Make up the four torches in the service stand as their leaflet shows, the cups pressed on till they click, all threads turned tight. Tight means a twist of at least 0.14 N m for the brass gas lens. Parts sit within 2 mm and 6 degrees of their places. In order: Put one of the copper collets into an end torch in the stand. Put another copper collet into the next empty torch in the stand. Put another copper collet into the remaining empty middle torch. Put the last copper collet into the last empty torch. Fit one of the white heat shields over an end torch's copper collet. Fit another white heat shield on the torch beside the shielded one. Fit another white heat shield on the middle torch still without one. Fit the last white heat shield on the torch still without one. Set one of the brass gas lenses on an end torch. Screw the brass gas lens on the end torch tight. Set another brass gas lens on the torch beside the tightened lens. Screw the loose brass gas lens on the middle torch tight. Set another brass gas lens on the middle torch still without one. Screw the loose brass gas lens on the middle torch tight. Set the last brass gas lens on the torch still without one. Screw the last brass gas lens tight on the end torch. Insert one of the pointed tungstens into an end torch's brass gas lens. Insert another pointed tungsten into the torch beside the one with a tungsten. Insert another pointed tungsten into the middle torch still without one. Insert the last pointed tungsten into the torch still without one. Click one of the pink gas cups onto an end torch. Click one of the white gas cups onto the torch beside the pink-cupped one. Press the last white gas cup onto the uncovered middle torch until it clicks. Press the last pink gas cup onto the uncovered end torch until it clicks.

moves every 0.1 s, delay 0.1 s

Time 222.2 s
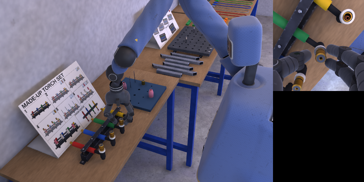C535 R469725515500600500598500519027t500475677i515524678m485524678e540587585

R501499497500450500500e505488486
R501499497500450500500
R502499498500450500500
R502499498500449500500e506489486
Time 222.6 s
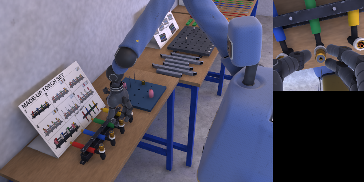C535 R469725515500600500559500581027t500475677i515524678m485524678e542582578

R502499499500449500500
R502498498500449500500e506488484
R502499499500449500500
R502499499500449500500t500505500i500495500m500494500e506489484
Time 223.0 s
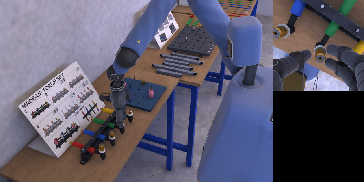C535 R470725514500600500488500599027t500475677i515524678m485524678e546576571

R502499499500449500500
R501498499500450500500t500505500i500495500m500494500e506491483
R501499500500454500500t500505500i500495500m500494500
R501499500500460500500t500505500i500495500m500494500
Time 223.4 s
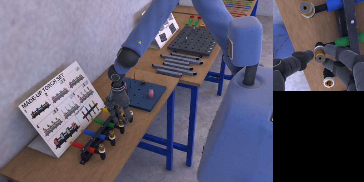C535 R470725515500600500424500565017t500480677i515519678m485518678e549572564

R500499500500476500500t500505500i500495500m500494500e501496492
R500499499t500500499i500495500m500499500
R500499498500501500500t500502499i500499500m500498499
R500499498500504500500t500507498i500497499m500495498
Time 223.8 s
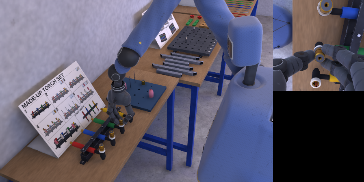C535 R470725515500600500409500541011t500482677i515515679m485515679e550569560

R500499498500508500500t500512496i500494497m500491496
R500499498500513500500t500516494i500490496m500488495
R500499498500527500500
R499499498500542500500e494509516
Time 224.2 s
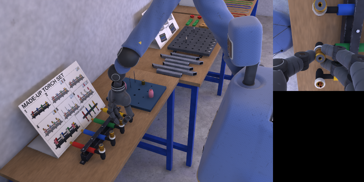C535 R470725515500600500416500554007t500484677i515514678m485514678e550570561

R498499498500550500500m500489496
R498499498500551500500
R498499498500551500500e492512518
R498499498500551501500
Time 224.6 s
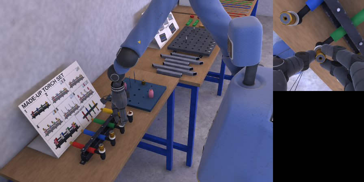C535 R470725515500600500473500596007t500484677i515514678m485513678e547575569

R498499498501551501500
R498499499500551500500e492513516
R498499500500551500500
R498499500500551500500
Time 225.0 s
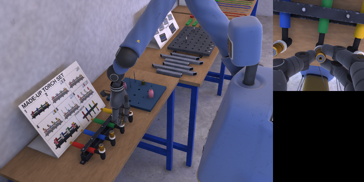C535 R469725515500600500546500589007t500485677i515514678m485514678e544579576

R499499500500551500500e492514516
R499499500500551500500
R499499500501551500500
R500499500501551500500e494514513
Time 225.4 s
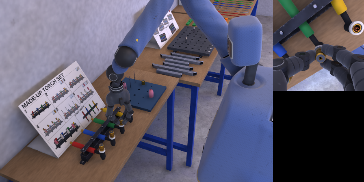C535 R469725515500600500594500533007t500485677i515514678m485514678e541585583

R500499500500551500500
R500499500500551500500e494514514
R501499500500550500500
R501499500501550500500e494513512
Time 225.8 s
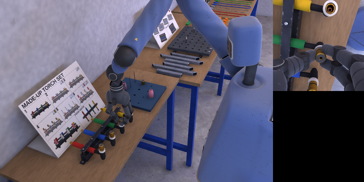C535 R469725516500600499592500460007t500485677i515515678m485514678e539591589

R501499500501550500500
R502499499501549500500e495513511
R502499499500548500500t500513494i500489495
R502499499500548500500e495513510
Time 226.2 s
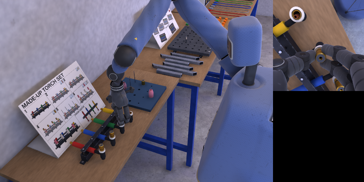C535 R469725516500600500541500409007t500485677i515514678m485513678e536596593

R502499499500549500500
R502499498500549500500e495512509
R501499498500548500500
R501499497501548500500
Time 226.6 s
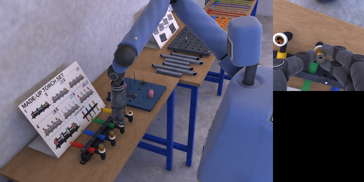C535 R470725516500600500471500404007t500485676i515514678m485513678e535601598

R501499497501549500500e494513507
R501499497500549500500
R501499497500549500500e495512507
R501499497500549500500
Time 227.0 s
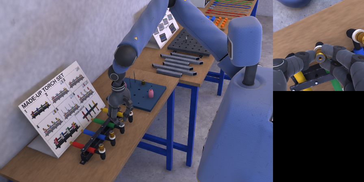C535 R470725516500600500415500447007t500484677i515514677m485513678e532607601

R500499497500548500500e495511506
R500499497500538500500
R500499498500519500500
R500499498
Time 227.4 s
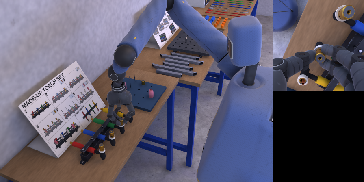C535 R470725515500600500400500505007t500484677i515514677m485513678e530611602

hold
hold
R500499498500501500500t500507497i500495498m500495498
R500499498500499500500t500501500i500499500m500499500
R500499499500485500500t500499500i500502500m500501500
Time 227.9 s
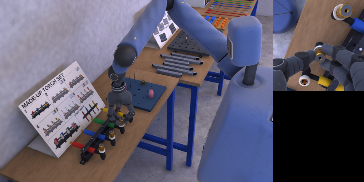C535 R470725515500600500400500507007t500484677i515514677m485513678e530611603

R500499499500469500500t500498500i500503500m500503500e503493497
R500499499500458500500t500497500i500504500m500504500
R500499499500452500500t500492499i500508500m500511500e505490495
R500500501500451500500t500492499m500511500
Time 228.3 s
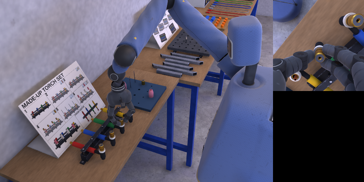C535 R470725515500600500405500470013t500481677i515517678m485516678e531608602

R500499501500452500500t500495500m500507500e506489495
R499498500500451500500m500502500
R499499499500451500500
R499499499500452500500t500501500e504489493
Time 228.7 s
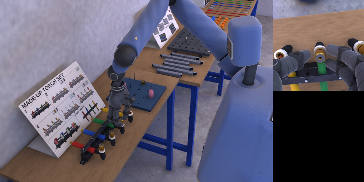C535 R470725516500600500449500414028t500474677i515524678m485525678e533604599

R499499499500452500500
R499498499500452500500e505488491
R499499499500452500500
R499499498500451500500
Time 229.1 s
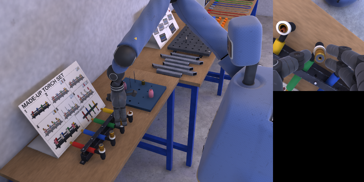C535 R469725516500600500518500402027t500474677i515524678m485524678e535598595

R499499498500451500500e504489489
R499499497500451500500
R499498497500451501500
R499499498500451501500e504488489
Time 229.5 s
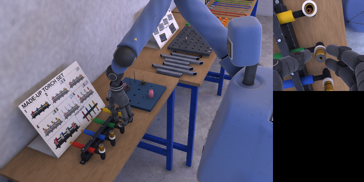C535 R469725516501600500579499439027t500475677i515524678m485524678e537593591

R500499498500450500500
R500499497500449500500e504487486
R500499497500449500500
R501499497500449500500
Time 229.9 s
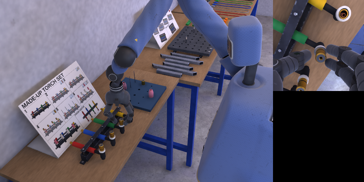C535 R469725515500600500600500508027t500475677i515524678m485524678e539588585

R502499497500449500500e506488486
R501499498500449500500
R501498498500450500500
R502498498500450500500e506489486
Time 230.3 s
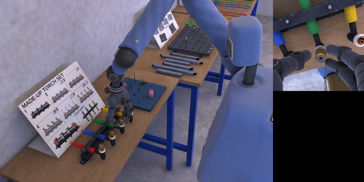C535 R469725515500600500567500574027t500475677i515524678m485524678e542582579

R502499498500449500500
R502499498500449500500e506488484
R502499499500449500500
R502499499500449500500t500505500i500497500m500496500e506489485
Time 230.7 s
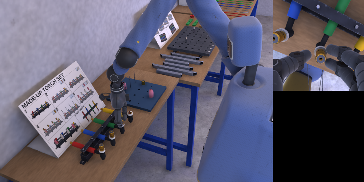C535 R469725514500600500499500600027t500475677i515524678m485524678e545577572

R502499499500449500500i500496500m500495500
R501499499500450500500t500505500m500495500e506491483
R501498500500454500500t500505500i500496500m500495500
R501498500500459500500t500505500i500496500m500495500
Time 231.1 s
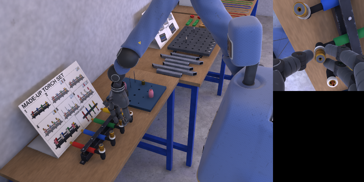C535 R470725515500600500430500572019t500479677i515521678m485520678e548572564

R501499500500474500500t500505500i500496500m500495500
Rt500500499i500496501m500498500
R500499499500501500500t500499500i500496501m500500499
R500499499500503500500i500495500
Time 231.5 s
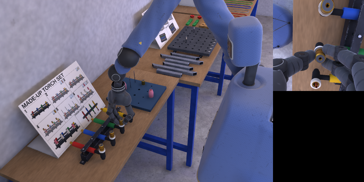C535 R471725515500600500408500539011t500483677i515517678m485517679e550570561

R500499499500506500500i500494500e497501501
R500499498500512500500t500506498i500496498m500495499
R500499498500525500500t500512495i500493496m500491497
R500500498500540500500t500516493i500490495m500488496e494510515
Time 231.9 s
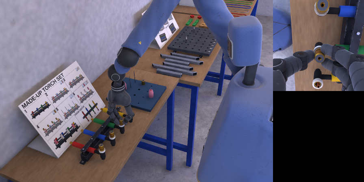C535 R470725515500600500413500549011t500482677i515513679m485517678e549570561

R499499498500548500500
R499499498500550500500t500516493i500489495m500489496
R498499498500551500500i500488495e491512517
R498499498500551500500t500516493m500489496
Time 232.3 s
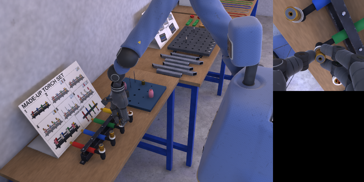C535 R470725515500600500460500592007t500484676i515513678m485514677e547575569

R499499498500550500500
R499499499500550500500e493513516
R499499499501550500500
R499499499501550500500
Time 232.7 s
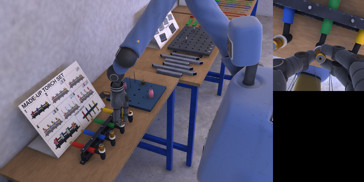C535 R469725515500600499533501594007t500484676i515513677m485514677e544580576

R499499499500550500500e492514516
R499499500500550500500
R499499499500550500500
R500499499500550501500e494513514
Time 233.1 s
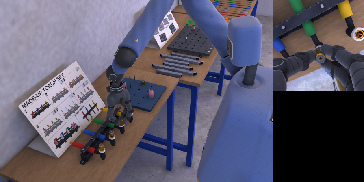C535 R469725515500600500583500555007t500484676i515513678m485514677e541585582

R500499500500550501500
R500499499501550500500
R500499499500550500500e493514512
R500499499500550500500
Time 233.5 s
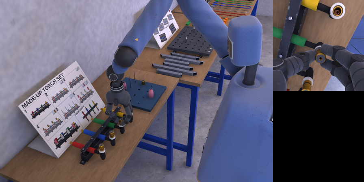C535 R469725516500600500597500475007t500485676i515513678m485514677e538591588

R501499499500550500500e495514512
R501499499500550500500
R501499499500549500500e495513511
R501499498500534500500
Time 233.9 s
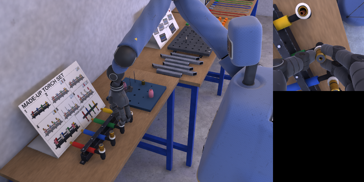C535 R469725516500600500555500416007t500485676i515513678m485514677e536596593

R500499498501514500500
hold
hold
R500499498500513500500
